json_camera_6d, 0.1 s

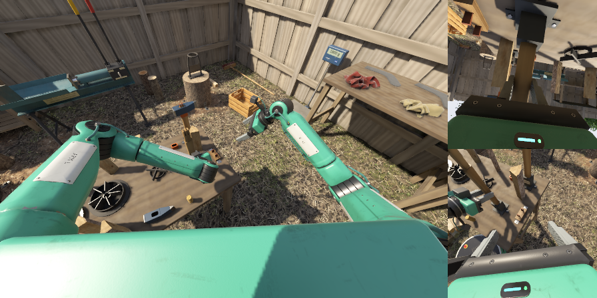R 90 -90 716, -61 30 73, 31 -76 57, 110. L -159 31 766, -46 -28 84, -84 43 -32, 35. Base. Camera 785, 0 -60 -80
{"right": {"position": [0.090, -0.090, 0.716], "rotation": [-0.726, -0.580, -0.371, 0.315, -0.759, 0.570], "gripper": 0.110}, "left": {"position": [-0.159, 0.031, 0.766], "rotation": [0.272, 0.858, 0.436, -0.845, 0.430, -0.318], "gripper": 0.035}, "base": [0.000, 0.000, 0.000]}

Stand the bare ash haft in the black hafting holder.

{"right": {"position": [0.090, -0.090, 0.716], "rotation": [-0.725, -0.580, -0.371, 0.315, -0.759, 0.570], "gripper": 0.110}, "left": {"position": [-0.160, 0.043, 0.783], "rotation": [0.272, 0.859, 0.434, -0.845, 0.429, -0.319], "gripper": 0.000}, "base": [0.000, 0.000, 0.000]}
